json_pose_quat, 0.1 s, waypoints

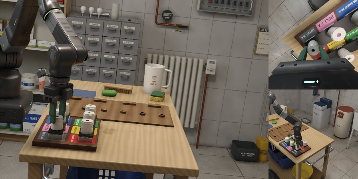R 348 -449 940, 0 0 -100, 49 87 0, 41. Base. Camera 502 -1957 1447, 7 97 -24, 99 -4 10
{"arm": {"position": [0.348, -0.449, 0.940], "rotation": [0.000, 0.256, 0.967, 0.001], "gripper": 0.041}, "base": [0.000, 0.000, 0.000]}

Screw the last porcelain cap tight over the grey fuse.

{"arm": {"position": [0.348, -0.449, 0.941], "rotation": [0.000, 0.291, 0.957, 0.001], "gripper": 0.051}}
